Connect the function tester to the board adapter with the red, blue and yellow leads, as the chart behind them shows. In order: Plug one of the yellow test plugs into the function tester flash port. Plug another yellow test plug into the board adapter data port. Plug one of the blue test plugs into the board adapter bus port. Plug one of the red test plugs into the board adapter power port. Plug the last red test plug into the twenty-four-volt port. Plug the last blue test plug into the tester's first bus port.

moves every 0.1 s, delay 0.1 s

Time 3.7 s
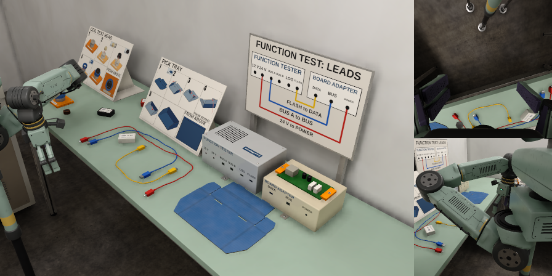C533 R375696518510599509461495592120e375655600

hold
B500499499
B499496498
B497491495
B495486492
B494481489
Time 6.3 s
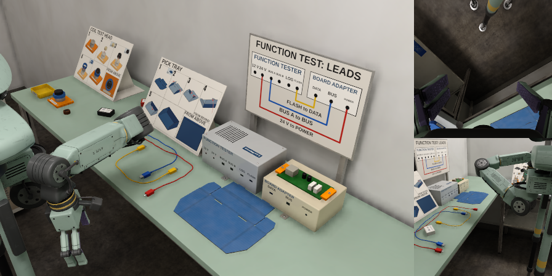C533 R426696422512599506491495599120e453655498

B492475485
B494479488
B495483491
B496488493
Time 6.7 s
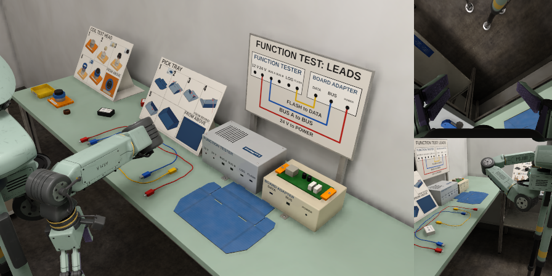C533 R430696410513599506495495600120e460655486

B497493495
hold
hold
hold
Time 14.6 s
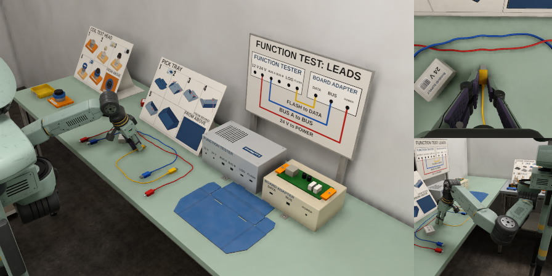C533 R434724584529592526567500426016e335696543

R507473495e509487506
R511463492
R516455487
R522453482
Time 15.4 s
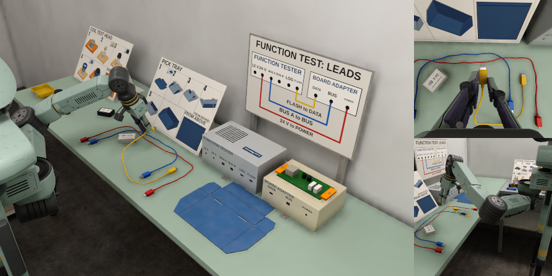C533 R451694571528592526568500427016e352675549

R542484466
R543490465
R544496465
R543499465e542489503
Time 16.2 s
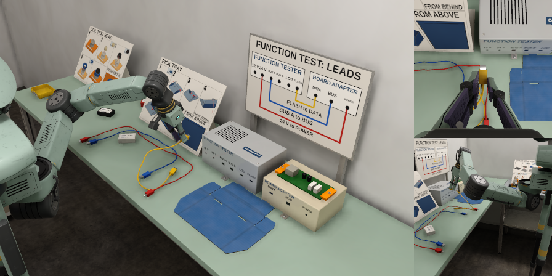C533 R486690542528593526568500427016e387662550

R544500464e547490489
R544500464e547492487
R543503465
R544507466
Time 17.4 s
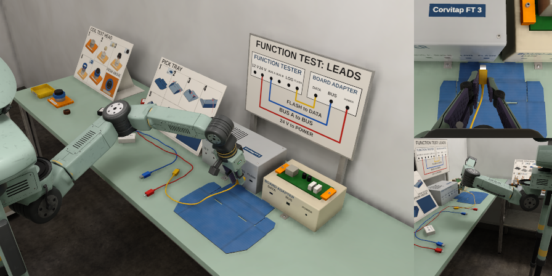C533 R532712510528592526568500427016e434666533

R504511500
R501504500
hold
hold
hold
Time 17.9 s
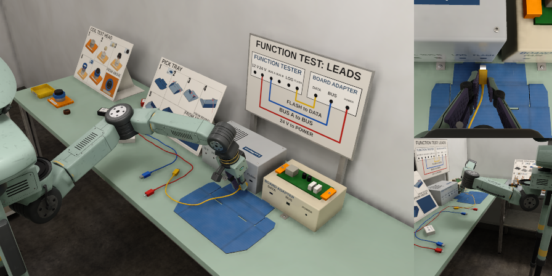C533 R533715510528592526568500427016e434668533

hold
R501500501498500501500
R502500502494500502500
R503500503491500503500
R503499503490501503500
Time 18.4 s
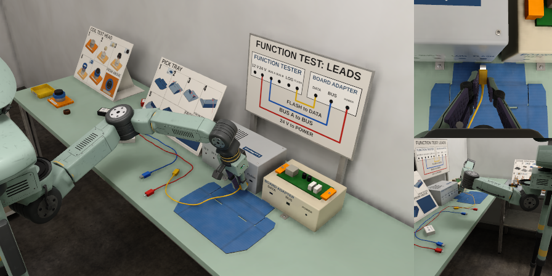C533 R533715511526595520568496427016e435669534

R504499503492501502500
R504499504495500501500
R504499504
R504499504
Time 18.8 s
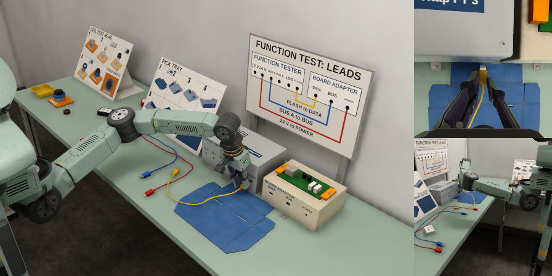C533 R535714512524596512568492427016e436671534

R504500504
R504500505
R504500505
R505500505
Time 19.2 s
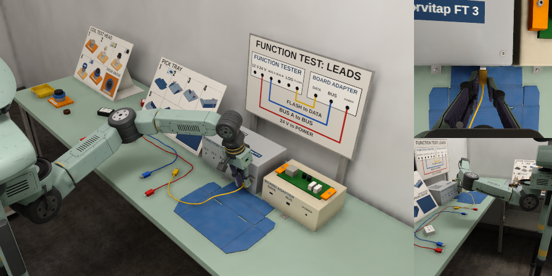C533 R536714513524597511568492427016e437671533

R506500505
R507500507
R508501507
hold
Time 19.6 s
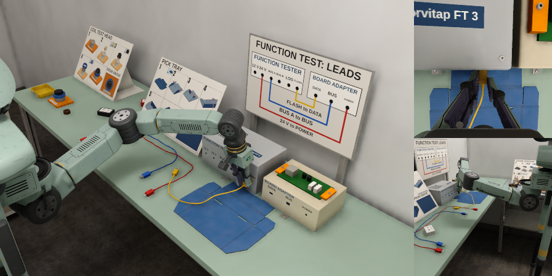C533 R537714514523597511568492427016e438671532

hold
R503501504
hold
R502501503
R500501500
R499501499
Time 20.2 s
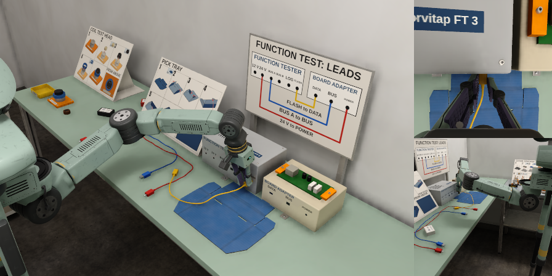C533 R537714514523597511568492427016e438671532

hold
R499501500
hold
hold
R499501500500500500510
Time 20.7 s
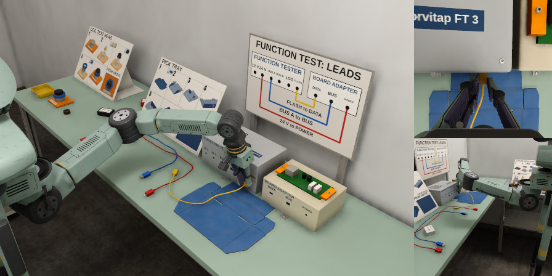C533 R537714514525596512568492427016e437671533

hold
hold
hold
hold
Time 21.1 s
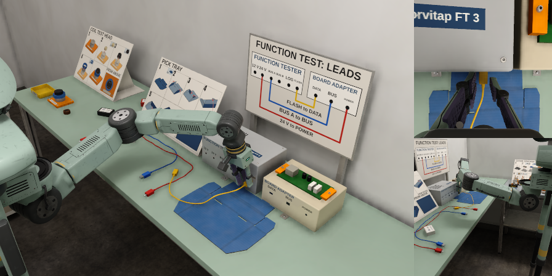C533 R537714514525596512568492427026e437671533

hold
R498493498500500500505
R493486498500499500500
R480480502501495500500
R467481508502491500500e476489514
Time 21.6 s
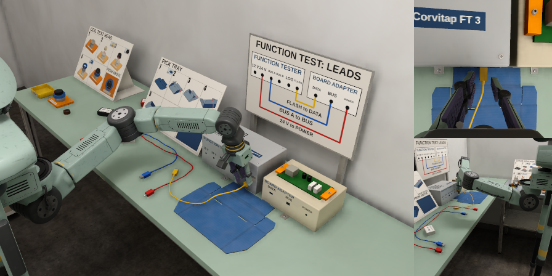C533 R533709514524596513570492429031e434668534

R456486515502487500500
R450492520502484500500
R446497524502482500500
R445499525502482500500
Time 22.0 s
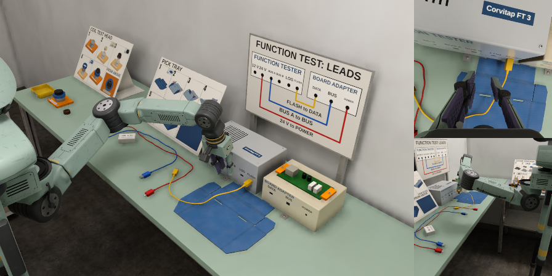C533 R514705522522595521583493444031e418664542

R446501525502483501500
R445503525502483501500
R446507525503482502500
R446512524505482503500e461499508
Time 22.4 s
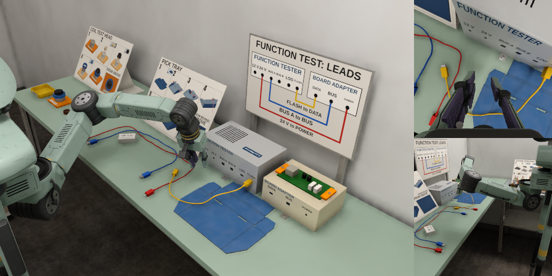C533 R492706532516594529594495466031e400662548

R452519520505485503500
R460524517504488503500
R472521512502493502500
R483515507
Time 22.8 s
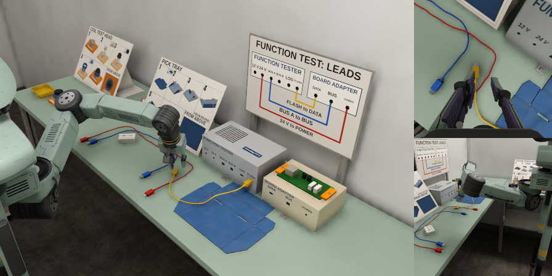C533 R476714539508593537598499482031e387663550

R492508503
R498503501500500501500
hold
R500500500
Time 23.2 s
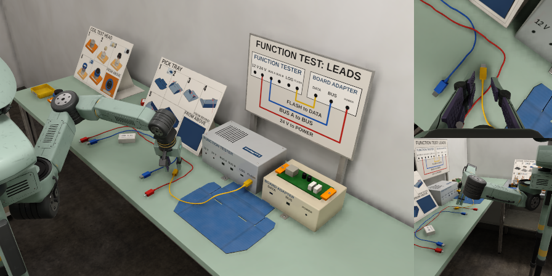C533 R474716540507593537598500482031e386664551

R500501500
R500505503498501500500
R501510506495502501500
R501515507494503501500
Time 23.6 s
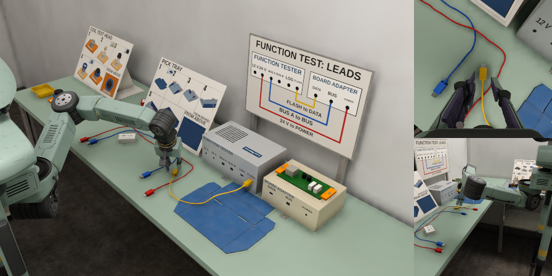C533 R474718541507594534598500481031e385666551

R501517505494503501500
R500515502
R500509501
R500504500
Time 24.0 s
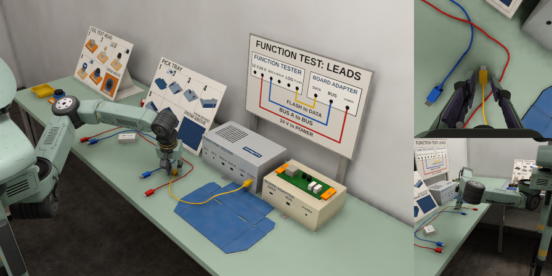C533 R474724542507596529598500478031e384670552

hold
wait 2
R500500500500500500469
hold
hold
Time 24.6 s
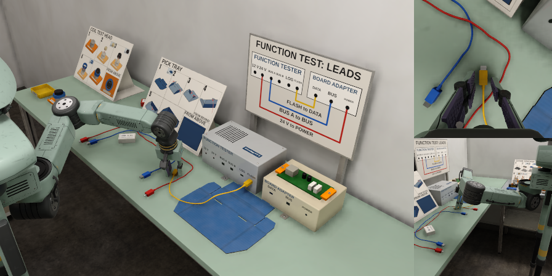C533 R474724542507596529598500478030e384670553

hold
hold
hold
hold
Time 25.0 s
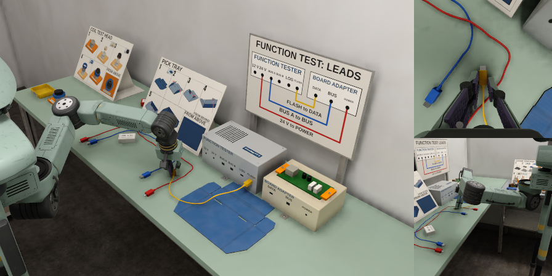C533 R474724542507596529598500478016e384670553

hold
hold
hold
R502493498
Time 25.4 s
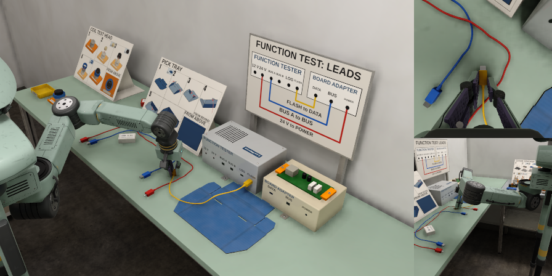C533 R474724542507596529598500478016e384670553

R504484497
R509470494500502500500
R513461491499505499500
R521455486499508498500
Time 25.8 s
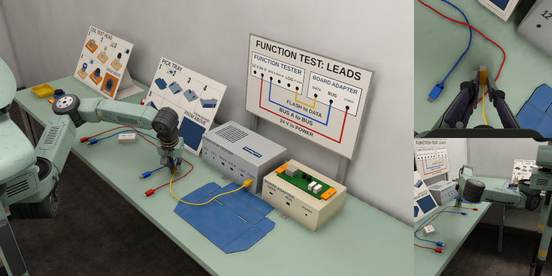C533 R476716540507596528597500476016e387665551

R528457481500509497500
R535463475500510497500
R541469470500511497500
R544479468501511498500
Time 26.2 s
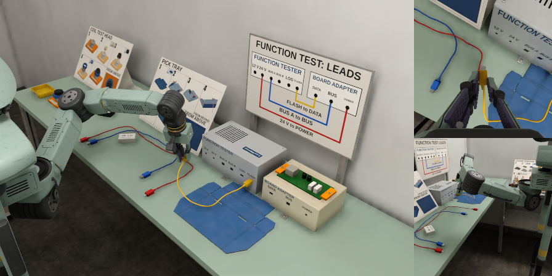C533 R489699532514596526593496464016e399659547

R546486466501511498500
R546494466501510498500
R547497466502510499500
R548500465502511499500
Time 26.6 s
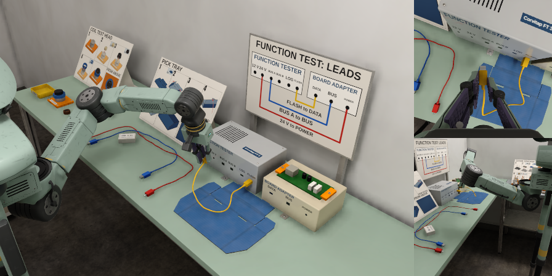C533 R510694516520595525586495449016e418656539

R548502465502511499500
R548507467502511499500
R547511468503510500500
R547519471503510500500
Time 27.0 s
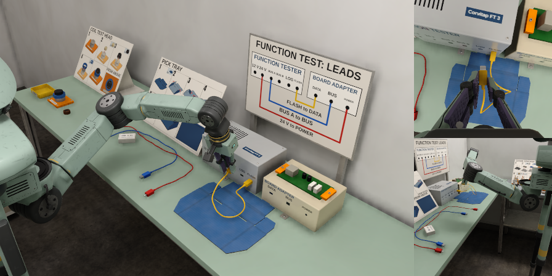C533 R527696504523594524578497438016e436657527

R545526475503510500500
R538533483503509499500
R530537489502506499500
R520532495501503499500
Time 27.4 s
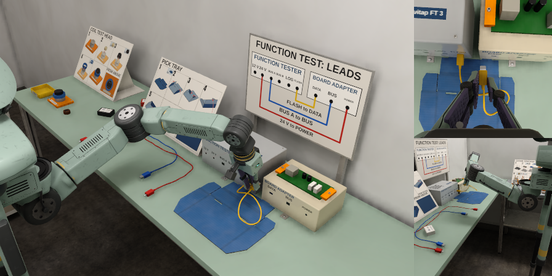C533 R544706494525594525569500428016e449664517

R511522499
R504511501
hold
R500501501
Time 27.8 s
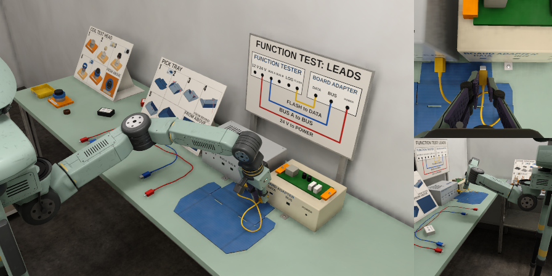C533 R548714493526593525568500427016e451667516

hold
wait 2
R500500501
R502500502
R504500504
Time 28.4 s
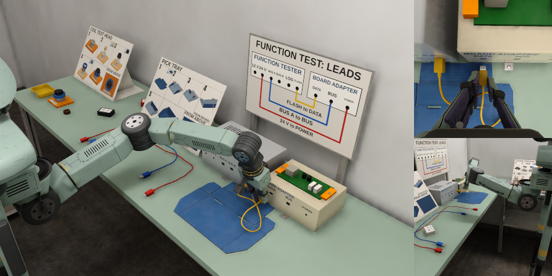C533 R548714494526593525568500427016e451667516

R505500504
R505500504
R504500504
R504500504
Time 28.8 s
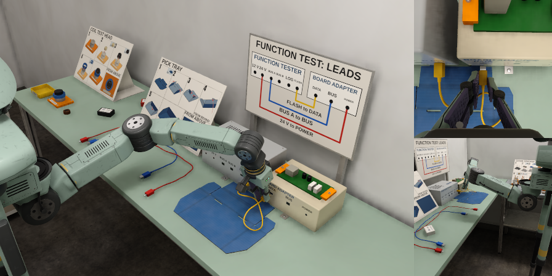C533 R550714496526593525568500427016e452668515

R504500504
R504500504
R505500505
R505500506
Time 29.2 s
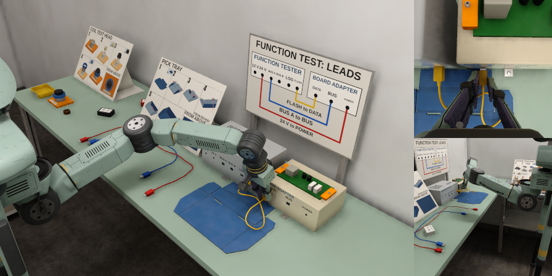C533 R552714497525594524568500427016e453668514

R506500507
R506501507
R506501506501500498500
R504501505
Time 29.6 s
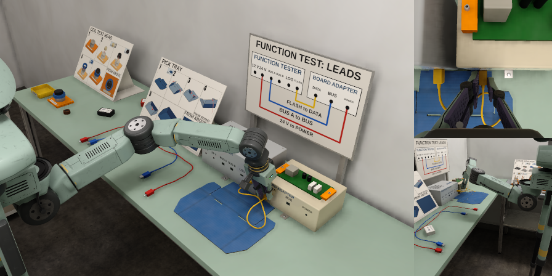C533 R553714498525594524568500427016e453668514

hold
hold
R501501502
R498501500
R498501499
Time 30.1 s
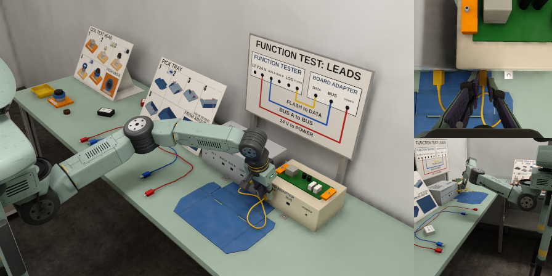C533 R553714498526594524568500427016e452668515

hold
hold
R498500500500500501510
hold
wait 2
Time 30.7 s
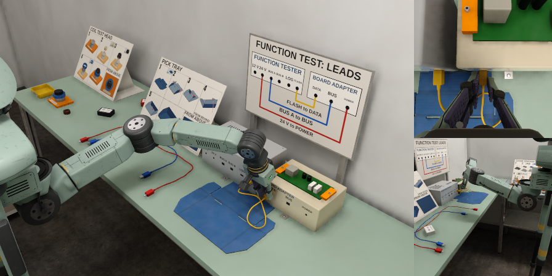C533 R553714498527593524568500426016e452668515

hold
hold
hold
hold
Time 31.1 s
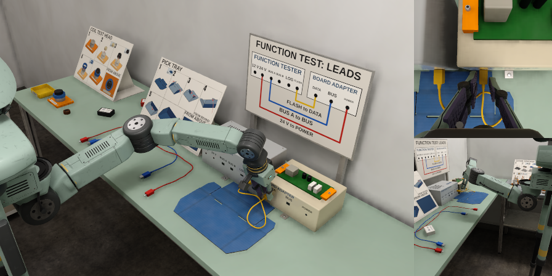C533 R552714498527593524568500426026e452668515

hold
hold
R498493499500500500505
R494486499e497496503
R481479505499497500500
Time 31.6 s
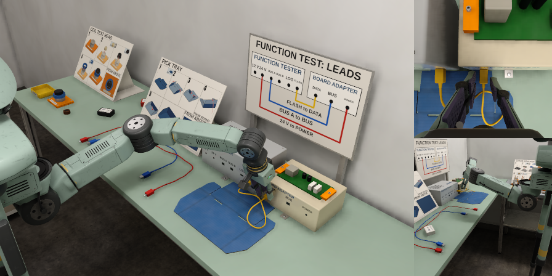C533 R551712497526593524568500427031e452667515

R468479513497492499500
R456485524494484498500
R449492532491475497500
R446498536490470496500
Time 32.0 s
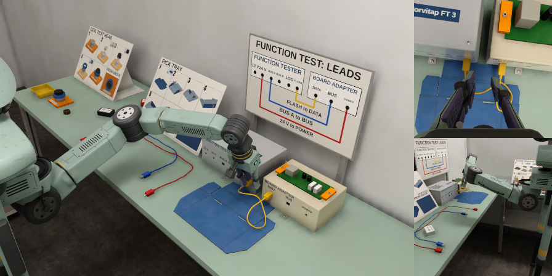C533 R535705506525594523582493443031e438663528

R447500536491468494500
R447500536492467494500
R445500538491466493500
R445500538492466492500e442504527
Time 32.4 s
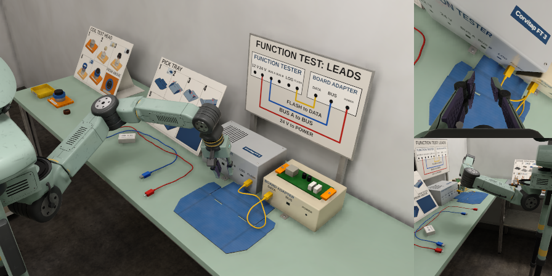C533 R513705520524595522597479486031e417662542

R446500538492467492500
R446500537492467492500
R445500538492466492500
R445501537492466492500
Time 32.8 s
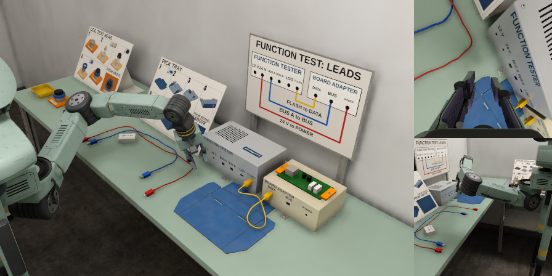C533 R491705536525594524589468532031e392665550

R446501537491467493500
R446501537490467494500
R445500537489466495500
R446500536489467497500
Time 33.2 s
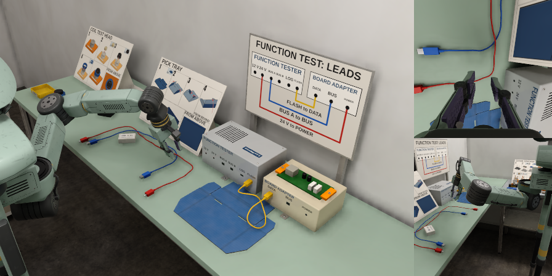C533 R469705550524595522561468573031e368668551

R446500537488467499500
R445501537488467501500e463508492
R445501536488468503500e469504491
R445501536487469507500
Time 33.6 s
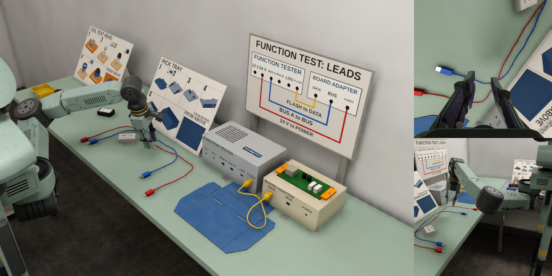C533 R447705565515598515520482596031e351671547

R447500535487470509500
R445500536488469512500e490476488
R445500536488470514500e497473490
R445499535489472516500
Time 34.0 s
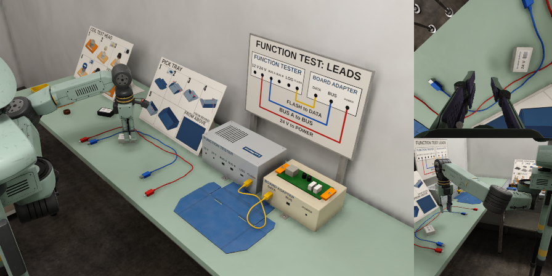C533 R425705580497600500480500598031e346664543

R445501535490472518500
R447507534492475519500
R448512534493478519500e520492504
R455519530495486514500e513497503
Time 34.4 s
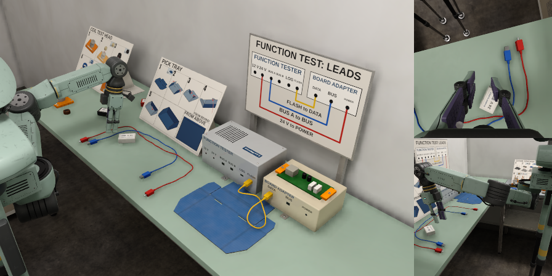C533 R402708594476595481445503584031e352661544

R463521525498494508500e504504503
R474521517500498504500
R485517511
R494509505
